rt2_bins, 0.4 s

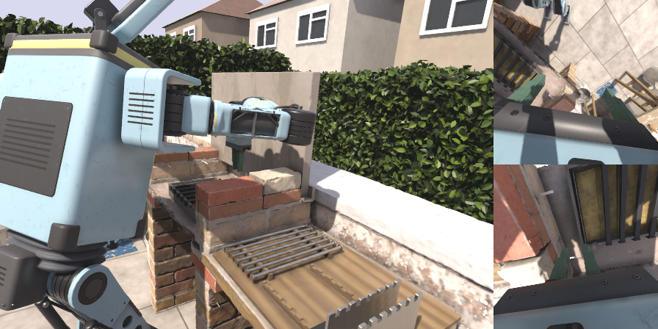R 433 -247 204, -1 -2 -100, 56 83 -3, 26. L 342 308 400, 0 0 -100, 0 100 0, 110. Base. Camera -538 -707 506, 89 39 -26, 41 -91 5

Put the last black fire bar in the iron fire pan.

0 93 59 164 123 131 130 196 128 128 128 128 128 128 0 128 128 128
